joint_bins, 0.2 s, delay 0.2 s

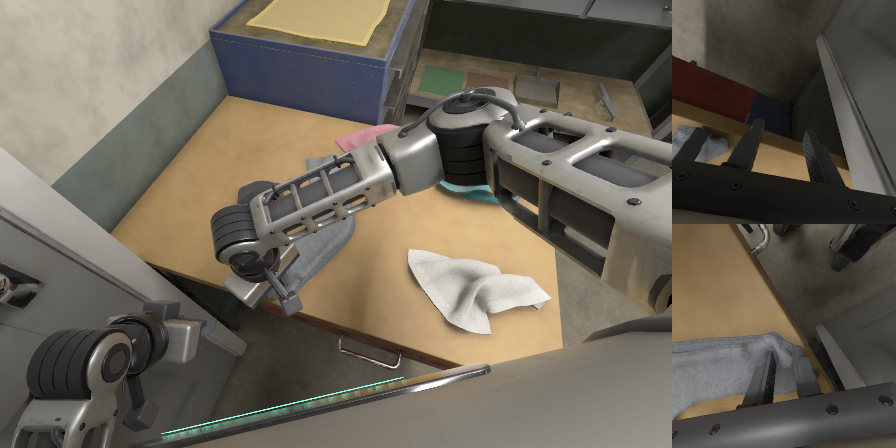R joints 69 1 -109 90 65 -76 55, 322 52 817, 4 -6 -100, -66 75 -7, 21. L joints -30 10 -6 136 8 -81 -5, 280 192 833, 39 -12 -91, 29 96 0, 46. Torso joints 479. Base. Head -12 57. Camera 108 -14 1339, 53 -11 -84, -20 -98 0

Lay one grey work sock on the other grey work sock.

128 128 128 128 128 128 128 31 128 128 128 128 128 128 128 107 128 128 128 128 128 128
